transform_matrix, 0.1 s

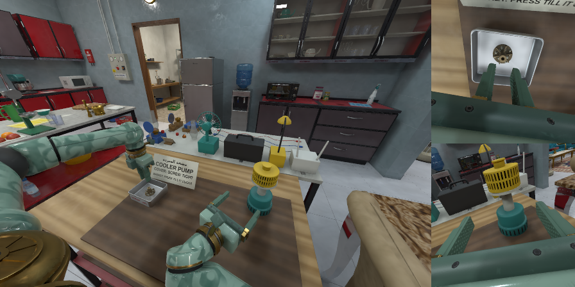R 462 160 156, 99 -12 -6, -12 -99 0, 98. L 396 575 105, 1 -1 -100, 9 -100 1, 24. Base. Head 35 28. Camera 172 52 528, 73 50 -47, 57 -82 0
right matrix: 0.061 -0.116 0.991 0.462 -0.008 -0.993 -0.115 0.160 0.998 0.000 -0.061 0.156; gripper: 0.098
left matrix: 0.996 0.093 0.014 0.396 0.093 -0.996 -0.012 0.575 0.012 0.013 -1.000 0.105; gripper: 0.024
base: 0.000 0.000 0.000
head: 0.602 0.489

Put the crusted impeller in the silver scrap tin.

right matrix: 0.061 -0.114 0.992 0.462 -0.008 -0.993 -0.114 0.160 0.998 -0.001 -0.061 0.156
left matrix: 0.996 0.092 0.010 0.396 0.092 -0.996 -0.013 0.575 0.008 0.014 -1.000 0.147
head: 0.601 0.491
